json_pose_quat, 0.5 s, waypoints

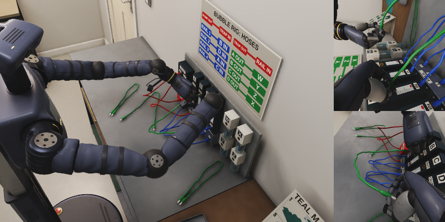R 623 -171 219, -23 -19 -95, 33 91 -26, 0, tips 18 36 106, 19 56 108, 6 45 63, -10 43 56, -22 42 51. L 715 3 235, 73 0 -68, 0 100 0, 0, tips 16 -36 124, 16 -56 125, 7 -45 63, -10 -43 56, -22 -42 51. Base. Camera 170 -858 1157, 30 64 -71, 90 -43 0
{"right": {"position": [0.623, -0.171, 0.219], "rotation": [0.099, -0.179, -0.972, 0.116], "gripper": 0.000, "thumb": [0.018, 0.036, 0.106], "index": [0.019, 0.056, 0.108], "middle": [0.006, 0.045, 0.063], "ring": [-0.010, 0.043, 0.056], "little": [-0.022, 0.042, 0.051]}, "left": {"position": [0.715, 0.003, 0.235], "rotation": [0.398, -0.002, 0.917, 0.001], "gripper": 0.000, "thumb": [0.016, -0.036, 0.124], "index": [0.016, -0.056, 0.125], "middle": [0.007, -0.045, 0.063], "ring": [-0.010, -0.043, 0.056], "little": [-0.022, -0.042, 0.051]}, "base": [0.000, 0.000, 0.000]}

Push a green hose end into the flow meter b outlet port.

{"right": {"position": [0.623, -0.170, 0.219], "thumb": [0.020, 0.050, 0.098], "index": [0.022, 0.042, 0.099]}, "left": {"position": [0.710, 0.004, 0.235], "thumb": [0.019, -0.063, 0.113], "index": [0.022, -0.029, 0.110], "middle": [0.006, -0.045, 0.063], "little": [-0.021, -0.041, 0.052]}}
